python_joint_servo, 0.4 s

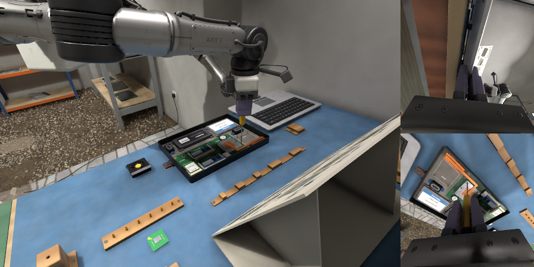R joints 88 25 -101 76 91 -78 38, 617 -133 138, 0 0 -100, 23 -97 0, 16. L joints 53 42 -94 68 -121 -37 101, 640 231 12, 75 -66 0, 0 0 100, 5. Torso joints 301. Base. Camera 659 -672 406, -26 80 -54, 96 26 -7
right.servo_j([1.540, 0.430, -1.766, 1.328, 1.591, -1.359, 0.664])
right.gripper.move(0.016)
left.servo_j([0.926, 0.732, -1.643, 1.194, -2.111, -0.644, 1.754])
left.gripper.move(0.005)
torso.move(0.301)
base.move(0.000, 0.000, 0.000)

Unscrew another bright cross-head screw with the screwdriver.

right.servo_j([1.515, 0.432, -1.739, 1.333, 1.562, -1.368, -0.193])
right.gripper.move(0.000)
left.servo_j([0.923, 0.730, -1.642, 1.190, -2.111, -0.647, 1.751])
left.gripper.move(0.000)
torso.move(0.303)
